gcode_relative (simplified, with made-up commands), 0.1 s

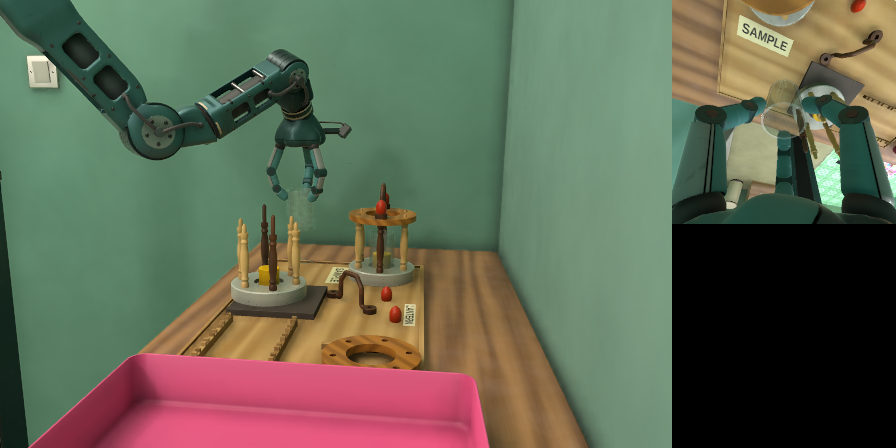R 365 430 198, 1 1 -100, 7 -100 -1, 48, tips 0 -32 152, 28 16 152, -29 17 152. Base. Camera 849 -670 387, -34 92 -21, 94 35 1

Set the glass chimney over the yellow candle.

G91 G1 X1.2 Y-14.8 Z15.4 A0.0 B0.0 C0.0 S33.3
